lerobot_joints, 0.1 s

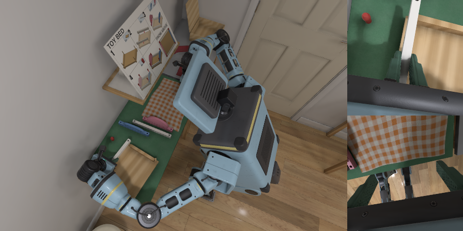R joints 152 44 -84 121 118 -100 81, 398 -169 966, 0 0 -100, 0 -100 0, 110. L joints 120 59 -72 74 121 -95 -78, 569 355 875, -7 -61 -79, -99 13 -1, 15. Torso joints 256. Base. Camera 206 596 1965, 15 -48 -86, -91 -40 6
{"right_j1.pos": 151.8, "right_j2.pos": 43.8, "right_j3.pos": -84.2, "right_j4.pos": 121.0, "right_j5.pos": 118.3, "right_j6.pos": -99.9, "right_j7.pos": 80.7, "right_grip.pos": 100, "left_j1.pos": 120.4, "left_j2.pos": 59.2, "left_j3.pos": -72.1, "left_j4.pos": 74.0, "left_j5.pos": 121.0, "left_j6.pos": -95.0, "left_j7.pos": -78.2, "left_grip.pos": 14, "t1.pos": 255.7, "forward.pos": 0.0, "left.pos": 0.0, "turn_left.pos": 0.0}

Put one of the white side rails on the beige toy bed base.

{"right_j1.pos": 151.7, "right_j2.pos": 43.8, "right_j3.pos": -84.2, "right_j4.pos": 121.0, "right_j5.pos": 118.3, "right_j6.pos": -99.9, "right_j7.pos": 80.7, "right_grip.pos": 100, "left_j1.pos": 118.7, "left_j2.pos": 59.4, "left_j3.pos": -72.1, "left_j4.pos": 74.3, "left_j5.pos": 120.6, "left_j6.pos": -93.8, "left_j7.pos": -79.2, "left_grip.pos": 0, "t1.pos": 255.7, "forward.pos": -0.1, "left.pos": -0.1, "turn_left.pos": 0.0}
